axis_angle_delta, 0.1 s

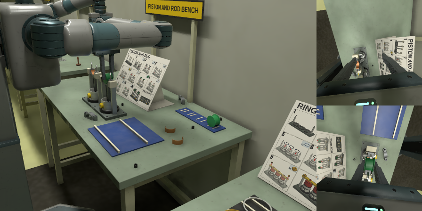R 407 110 203, 0 1 -100, -100 0 0, 33. L 501 380 329, 0 0 -100, 100 3 0, 100. Base. Camera -131 -1160 604, 51 77 -38, 83 -55 1

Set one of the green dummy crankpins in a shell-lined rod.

right position: -0.1 0.0 0.0; gripper: 6.0
left position: 0.0 0.0 0.0
base: 0.0 0.0 0.0
